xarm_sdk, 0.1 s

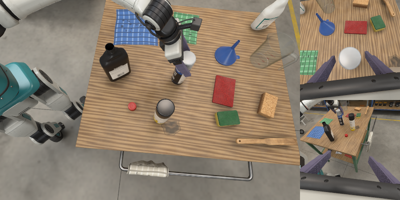R 344 -31 1220, 21 72 -66, 85 -47 -24, 128. L 479 712 1028, 35 38 -86, 74 -68 0, 100. Camera 616 382 1566, -20 20 -96, 65 76 3
right.set_servo_cartesian([343.9, -30.8, 1220.1, -159.8, -45.2, 46.4])
right.set_gripper_position(850)
left.set_servo_cartesian([478.9, 711.9, 1028.1, -179.9, -31.1, 47.5])
left.set_gripper_position(665)

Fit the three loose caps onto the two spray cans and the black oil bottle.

right.set_servo_cartesian([343.9, -31.0, 1220.0, -159.8, -45.2, 46.4])
left.set_servo_cartesian([465.8, 691.9, 1021.1, -180.0, -30.6, 48.0])
